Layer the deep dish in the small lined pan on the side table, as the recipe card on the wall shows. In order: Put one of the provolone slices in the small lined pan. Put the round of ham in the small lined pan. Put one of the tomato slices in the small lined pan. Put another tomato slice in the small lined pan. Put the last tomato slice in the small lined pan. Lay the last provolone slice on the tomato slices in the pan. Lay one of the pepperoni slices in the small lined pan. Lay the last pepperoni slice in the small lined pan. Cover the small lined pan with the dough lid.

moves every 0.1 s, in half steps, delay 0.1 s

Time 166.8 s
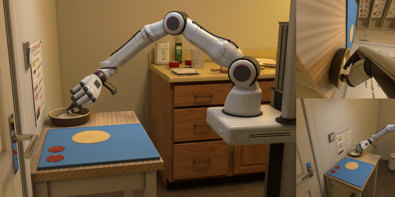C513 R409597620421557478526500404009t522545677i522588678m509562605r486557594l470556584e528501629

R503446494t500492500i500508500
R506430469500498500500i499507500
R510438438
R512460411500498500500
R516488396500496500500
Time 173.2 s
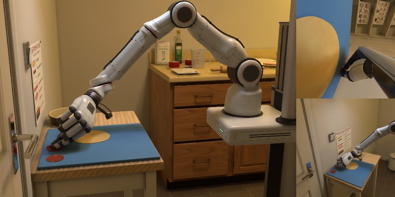C513 R419600525424557469538500408000t522557677i523579680m509561602r486557590l470556582e530491588

R501430513i503479493m500500495r500500496l501501496
R498434544500504500500t501519494r500501496
R491456578m500500496r500501496l500501497
R487476599500504500500m500500496r500501496l500501497
R485492606m500500496r500501496l500501497
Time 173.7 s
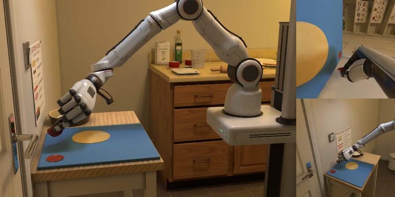C513 R418586537423557471536500407000t522556678i523578680m509561595r486558584l470558576e536485594

R484500607500504500500m500501496l500501497
R484502607501506499500r499502498
R487500604501506499500m500502498r499502498l500501498
R485498606500506500500m500502498
R487500604r500502499
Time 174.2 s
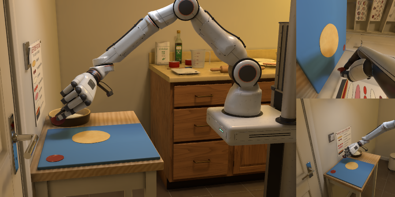C513 R413586565423557474532500405000t522557678i523578680m509563590r486560580l469559572e534487606

R484500604501506501500
R485500606
R485498603501506499500
R487504590
R487506573
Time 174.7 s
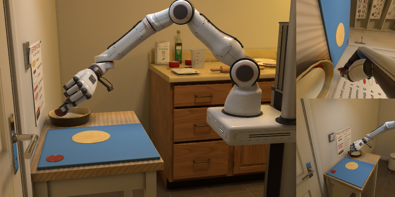C513 R409586593422557477528499404000t522557678i523578680m509564589r486561580l469559572e532492617

R490510551501502501500
R495510532501504501500
R500508514
R501500504
hold
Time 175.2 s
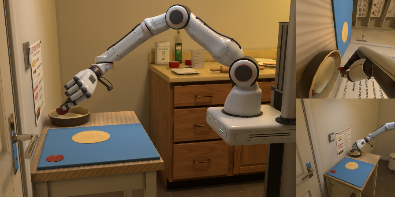C513 R407589603421557478527500404000t522556678i523578680m509564589r486561580l469559572e530495621

hold
R501498499
hold
R501498499
R502498496
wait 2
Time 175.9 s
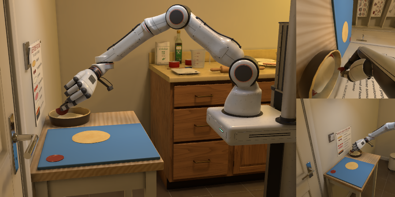C513 R406589603421557478526500404000t522556678i523578680m509564589r486561580l469559572e530495620

hold
hold
R498510516
R494524531
R492534538
R491530537
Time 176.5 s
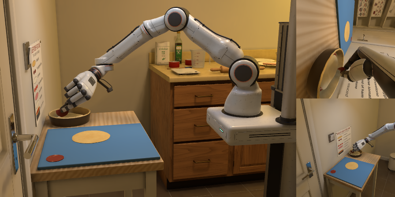C513 R405593608421558478527500404000t522556678i523578680m509564589r486561580l469559572e528499623

R494522528
R497516520
R500508511
hold
hold
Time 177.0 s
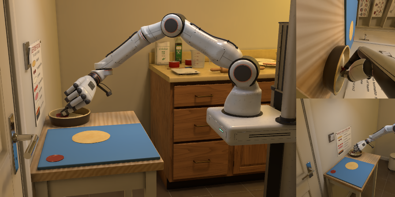C513 R404597613421557478527500404000t522556678i523578680m509564589r486561580l469559572e526503626

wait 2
Rt501512495i502487495m500499504r500499502l501499502
Rt500499498i500501498m500497510r500497509l501497508
Rt500490499i499509499m500499509r500497507l501498508
Rt500488500i499510499m500500505r500498510l501498509
Rt499489500i498510499m500500503r500499507l501499506
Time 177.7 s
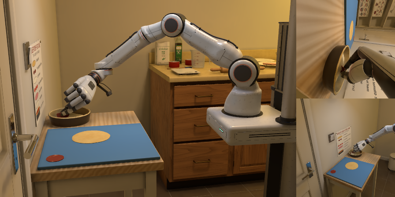C513 R404597613421557478527500404000t522551676i523582678m509562598r486558587l470557580e526503626

Rt499496500i499504500m500500503r500499504
Rm500500503r500500502
Rt500501500m499500503
Ri500499500m499500503
hold
Rm500500502
hold
R501494499t500497500i500503500
